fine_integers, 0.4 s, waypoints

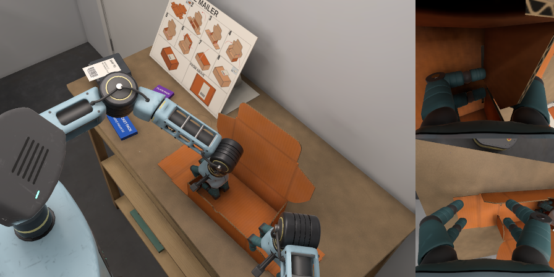R 439 -230 107, 6 22 -97, -12 97 21, 69, tips 19 -43 129, 19 43 130, -19 43 129, -19 -43 130. L 487 84 -7, -3 35 -94, -9 93 35, 0, tips 19 8 108, 19 -5 105, -19 -4 105, -19 9 109. Base. Camera 83 -454 1018, 39 50 -77, 79 -61 0
43914,-23048,10741,-1672,30480,3296,6945,1860,-4292,12947,1857,4273,12953,-1857,4293,12933,-1857,-4263,12957,48704,8369,-672,1509,-30711,-5512,0,1855,838,10837,1857,-521,10499,-1857,-449,10520,-1857,914,10852,0,0,0

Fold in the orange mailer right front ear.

40676,-25601,3741,-1704,30440,3623,6950,1860,-4313,12946,1857,4262,12920,-1857,4334,12929,-1857,-4298,12956,48781,8423,-1583,1501,-30694,-5566,76,1856,365,10584,1857,-216,10439,-1857,-236,10574,-1857,340,10542,-4,39,4
